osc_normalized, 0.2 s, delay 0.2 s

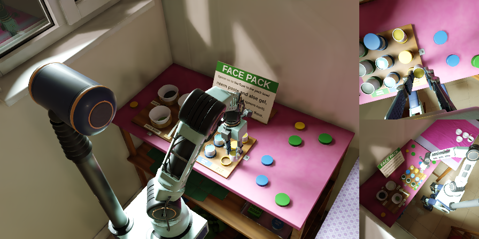R 409 -9 72, 0 -2 -100, 0 -100 2, 35. Base. Camera -275 -462 1146, 48 50 -72, 62 -77 -13

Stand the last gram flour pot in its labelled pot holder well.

[-0.012, 0.025, -0.002, 0.000, 0.000, 0.000, 0.57, 0.000, 0.000, 0.000]
